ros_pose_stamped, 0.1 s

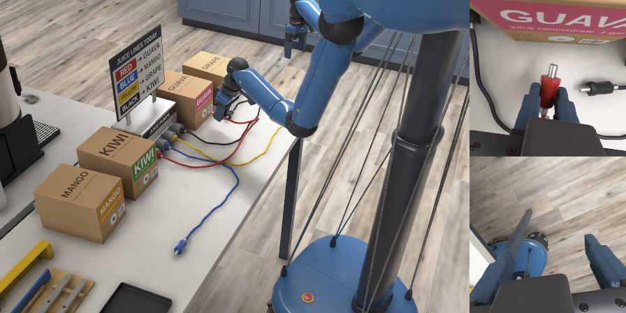R 568 -379 121, 0 0 -100, 0 -100 0, 94. L 547 128 62, 31 3 -95, 10 -100 0, 22. Base. Camera -500 1380 1133, 49 -62 -61, -78 -63 2
right_pose: {position: {x: 0.5680, y: -0.3787, z: 0.1211}, orientation: {x: 1.000, y: 0.000, z: 0.000, w: 0.000}}
right_gripper: {position: 0.0940}
left_pose: {position: {x: 0.5471, y: 0.1277, z: 0.0615}, orientation: {x: -0.986, y: -0.048, z: -0.157, w: 0.010}}
left_gripper: {position: 0.0221}
base: {forward: 0.0000, left: 0.0000, turn_left: 0.000}

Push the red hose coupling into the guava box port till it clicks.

right_pose: {position: {x: 0.5678, y: -0.3784, z: 0.1212}, orientation: {x: 1.000, y: 0.000, z: 0.000, w: 0.000}}
left_pose: {position: {x: 0.5552, y: 0.1105, z: 0.0472}, orientation: {x: -0.981, y: -0.113, z: -0.154, w: 0.016}}
left_gripper: {position: 0.0000}
base: {forward: 0.0000, left: -0.0001, turn_left: -0.001}
